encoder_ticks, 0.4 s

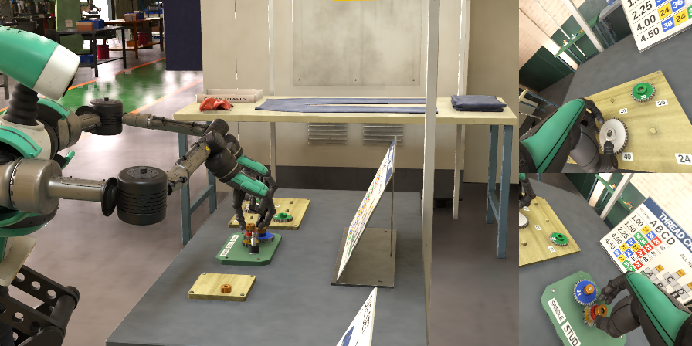R joints 99 16 -82 89 50 -79 65, 599 59 67, 0 0 -100, 99 16 0, 24, tips 14 23 125, 24 62 126, 6 64 125, -10 43 56, -22 41 51. L joints 107 69 -97 96 65 -56 45, 626 362 36, 0 -1 -100, -99 -16 0, 21, tips 16 -21 107, 17 -72 108, 6 -43 74, -10 -40 66, -22 -39 60. Torso joints 142. Camera 497 -1736 619, 6 97 -23, 100 -7 -2
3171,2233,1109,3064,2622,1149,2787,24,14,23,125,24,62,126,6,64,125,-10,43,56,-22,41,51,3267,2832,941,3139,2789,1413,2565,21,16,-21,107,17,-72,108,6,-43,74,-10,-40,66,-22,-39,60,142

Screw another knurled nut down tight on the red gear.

3172,2194,1111,2995,2621,1166,2762,36,14,20,124,24,73,126,6,72,125,-10,41,60,-22,39,56,3267,2831,941,3138,2789,1413,2566,21,16,-21,107,17,-72,108,6,-43,74,-10,-40,66,-21,-39,59,142
